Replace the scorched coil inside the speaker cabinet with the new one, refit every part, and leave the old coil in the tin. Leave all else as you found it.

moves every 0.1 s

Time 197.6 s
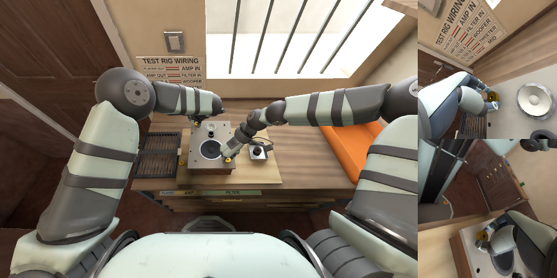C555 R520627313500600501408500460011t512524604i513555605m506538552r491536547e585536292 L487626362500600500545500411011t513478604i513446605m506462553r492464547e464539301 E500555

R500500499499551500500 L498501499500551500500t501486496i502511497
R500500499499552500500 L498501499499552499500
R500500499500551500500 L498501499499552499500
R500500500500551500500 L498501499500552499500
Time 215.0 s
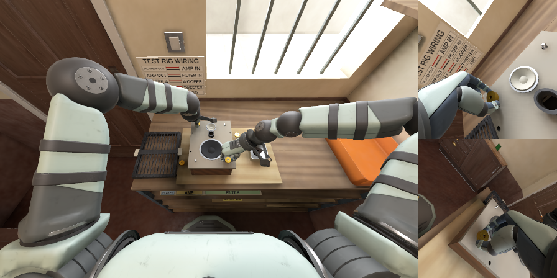C555 R520627313500600500401500512009t512524604i513556605m506537556r492534551e597539287 L488627362500600500494499400010t514477604i513445605m506464556r492466550e446535301 E500555

R500499501500552500500m500500498r500500498 L499500499500552499500t500487497i502511497m500500497r500500498
R500499500500548500500e485488504 L499500500500549500500t499487497r500499498
R500499500500543500500m500501498r500501498 L498500500500544500500m500499498
R500499500500539500500 L499500500500539500500i501512496r500499499
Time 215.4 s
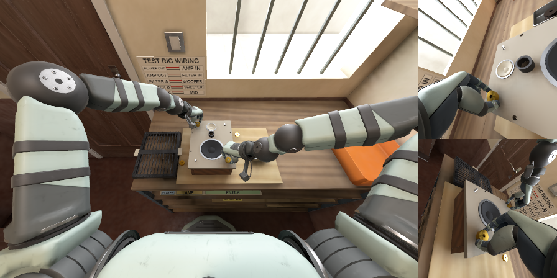C555 R520627314500600499431501573010t513524604i513556605m506537554r492535549e591534288 L488626362500600500431500428010t514476604i514444605m506463553r492465548e433537301 E500555

R500499500500537500500 L499500500499537499500
R500499499500536500500 L499500499499536499500
R499499499500536501500r500501499 L499500499500536500500i502512497r500499499
R499499499500538501500 L500499499500538500500
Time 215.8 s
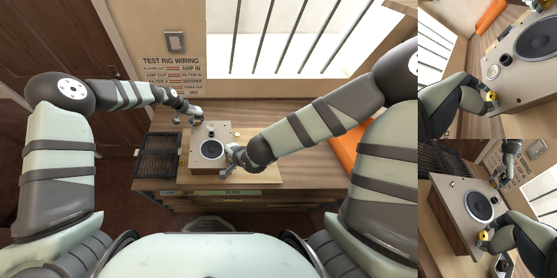C555 R521627314500600500478500597010t513524604i513555605m506538553r492535548e562522290 L488626362500600500404501474010t514476604i512444605m506463553r492465547e433543304 E500555

R500499499500541500500 L500499499500540500500
R500500499499545500500 L501500499500543500500
R500500500500549500500 L501499499500547501500
R501500499500539501500 L501499498499539501500t498489496i502514496
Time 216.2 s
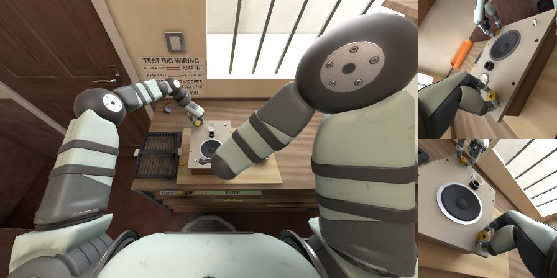C555 R521627314501600500542500591010t512524604i513555605m506538553r492536547e535519285 L488626363500600501407500537009t514475604i513443605m506463553r492464547e442557309 E500555

R501499499500519501500 L501499498499519500500
hold
R500499498500501500500
Rt504515496
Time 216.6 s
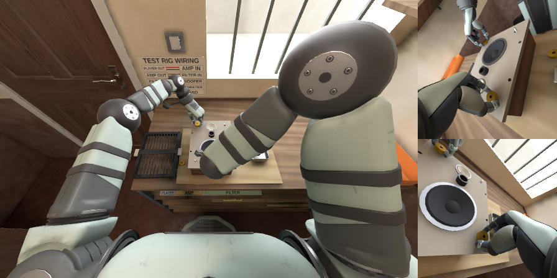C555 R521627314500600500557500582010t512523604i513555605m506538553r492536547e532520284 L488626362500600500415500552010t513476604i512444605m506463553r492464547e446563310 E500555

hold
hold
hold
R501499498
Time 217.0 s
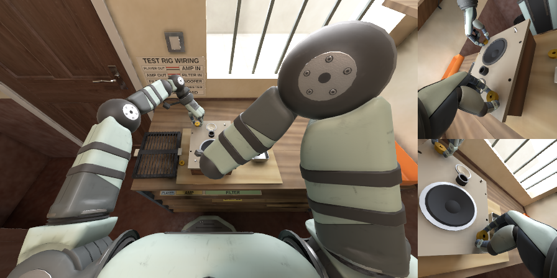C555 R521627314500600500557500582010t513524604i513555605m506538553r492536547e532520284 L488626362500600500414500552010t513476604i512444605m506463553r492464547e446563310 E500555

hold
hold
hold
R500499499500499500500t501507498i501493498e504502504 L500499498501499500500t499494498i501507498
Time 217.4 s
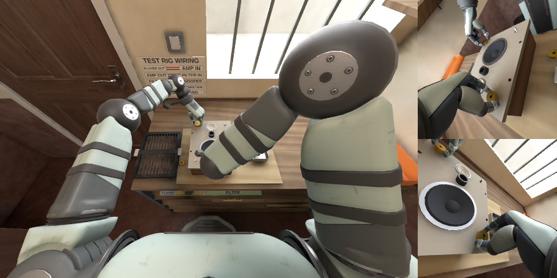C555 R521627314500600500557500582010t514524604i513555605m506538553r492536547e532520284 L488626362500600500414500552010t513476604i512444605m506463553r492464547e446562310 E500555

R501499499500494500500t499500500i500499500 L500499499501495500500t501500500i500501500
R501499498501479500500t500499500i500501500 L500499499500480500500t500501500i500499500
R501499498501464500500 L500500499500464501500
R500499498500458500500t500499500i500501500 L500499498500458501500t500501500i500500499e473466488
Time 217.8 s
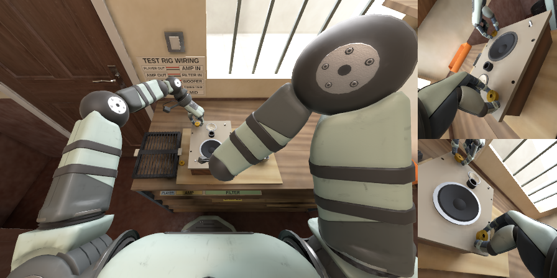C555 R521627313500600500531500595013t514522605i512557605m506538553r492536547e538519285 L488626362500600500403500526012t513477604i512442605m506463553r492464547e441554308 E500555

R501499499500458500500 L500499498500457500500i500499500
R502499499501460500500t500498500i501501500e574511514 L500500499501460500500t500501500
R502499499501462500500 L501500500501462500500
R502500499501464500500t500499500 L501500500500464500500
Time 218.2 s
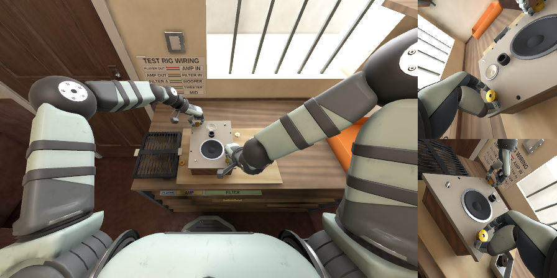C555 R521627313500600500472500596015t514521605i513559605m506538553r492536547e566522290 L488626362500600500406500466014t514478604i512441605m506463553r492464547e431543303 E500555

R501500499501464500500t500499500m500500501r500500501 L501499499500465500500t499501500i500501500m500500502r500501502
R501499499501463500500t499499500i499500500m500499505r500499504 L500498499501464501500t499502500m500500505r500501504
R501499499501461499500r500498505 L500498499501462501500r500501504
R500499499501457499500m500500505r500499504 L500499499500457500500m500500505r500501504
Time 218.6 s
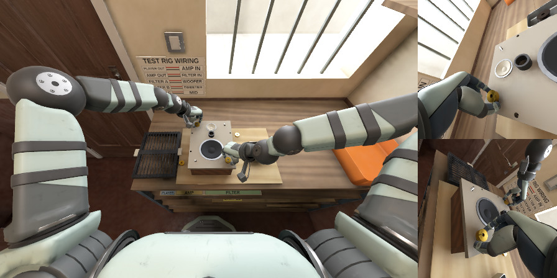C555 R521627313500600500427500568016t513520605i513559605m506537557r492535550e593535286 L488626362500600500436500423015t513480604i512441605m506463557r492465550e432538301 E500555

R500500499500452500500m500500503e521520496 L500500499500452500500m500501504r500501504
R500500500500449500500r500500501 L500499499501450500500
R500500499501448500500 L500499499501450501500m500500502r500500502
R499500498501448500500 L500499500500449501500m500500502r500500502
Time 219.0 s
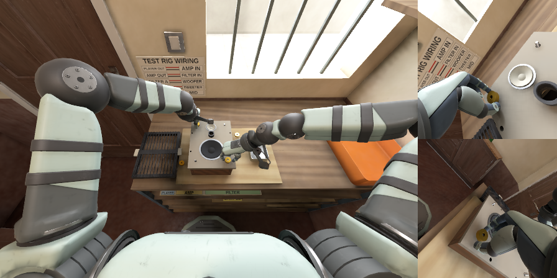C555 R520627313500600500400500503016t513520605i512560605m506537559r492535553e596539287 L487626362500600500502500400015t513480604i512441605m506464561r492466554e447536302 E500555

R499500497501448500500i501498500 L500499499500448500500
R499499497501448499500 L499499498501447500500
R498499498500452499500e454493520 L499500498500451500500
R498499498500468500500i500498499 L500500498500468500500
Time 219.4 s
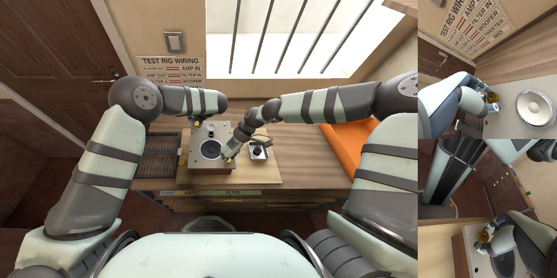C555 R520627313500600500425500434016t513519605i513559606m506537559r492534553e580536295 L487626363500600500570500428015t512481604i512441605m506464562r492466556e468545302 E500555

L500500497500487500500
R499499498500498500500i499500500 L499499497
hold
Ri500501500r500500501
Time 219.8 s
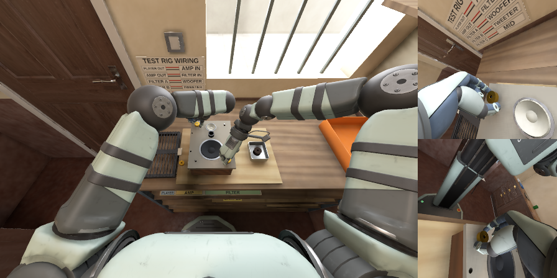C555 R520627313499600500433500426015t513519605i512558605m506537559r492534553e577535296 L488626362500600500577500437015t513481604i512441605m506464562r492466556e472548302 E500555

Rm499500502r500499502
hold
Rr500500502
R499500499m500500501r500500501
Rm500500501
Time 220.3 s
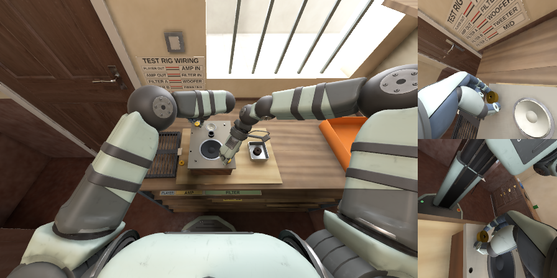C555 R520627313499600500432500426016t513519605i513559605m505537562r492534555e577536296 L488627362500600500577500436015t513481604i512441605m506464562r492466556e472548302 E500555

hold
hold
R499499499500501500500t500504500i500498500 L499499499500501500500t500498500i500503500
R499499499500503500500t500505500i500497500 L498499499500503500500t500496500i500505500
R499499499500504500500t500505500i500497500 L498499499500504500500i500505500
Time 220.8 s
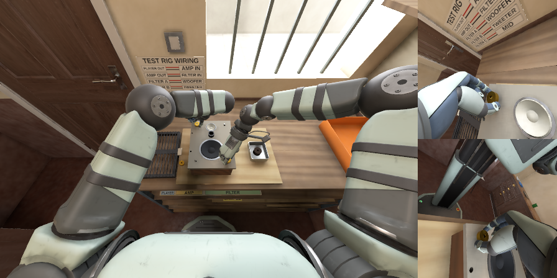C555 R520627313499600500430500428012t513522605i513558605m505537562r492534555e578536296 L487626362500600500575500434012t513479604i512444606m506464562r492466556e472547302 E500555

R499499499500504500500t499500500i500496500 L499499498500504500500t500499500i501505500
R499499499500506500500t500504499i500498500 L499499498500506500500t500496499i501505498r500500499
R499499499500510500500t501509497i501493498m500500498r500500498 L499500499500510500500t501491498i502510497m500500498r500500498
R499499499500519499500t501515495i501488496m500500497 L499500499500519500500t501486496i502514495m500500497r500500497
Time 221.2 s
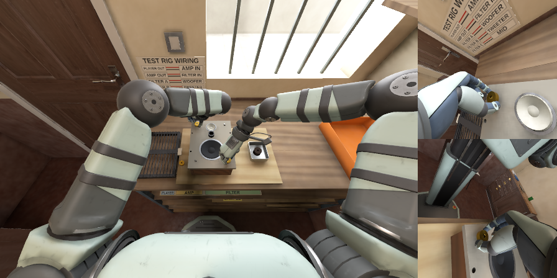C555 R520627313500600500422500437010t513524604i513557605m505537561r492534554e581536295 L487627362499600500567500425011t513478604i513445605m506464561r492466554e469545302 E500555

R499499499500530500500t501514496i501488496r500500497 L499499499500530499500
R499499499500540500500t501511497i501489497m500500497 L499499499500540499500m500500497r500500498
R499499500500547500500t501506499i501494499r500500498 L499499499500547499500r500500498
R499499501500550500500t501505499i501495499m500500497r500500498e528508484 L498500499500550499500m500500497r500500498
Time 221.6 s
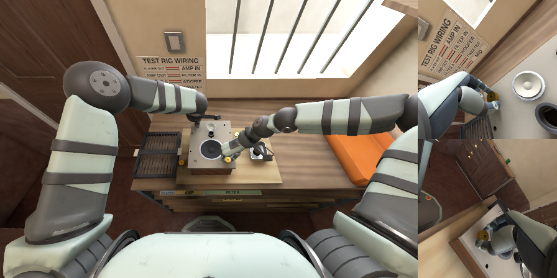C555 R520627313500600500400500493010t513524604i513557605m505537558r492534551e593539289 L488626363500600500512500401010t513477604i513446605m506464558r492466551e453537302 E500555

R500499501500551500500r500500498 L498500499500551499500r500500498
R500499500500551500500m500500498r500501498 L499500499500550500500
R500499500500550500500t500506499i500493499m500501498 L499500499500550500500t499487497i502514496m500500497r500500498
R499499501500546500500t500507498i500491498r500501499 L498500499499546499500
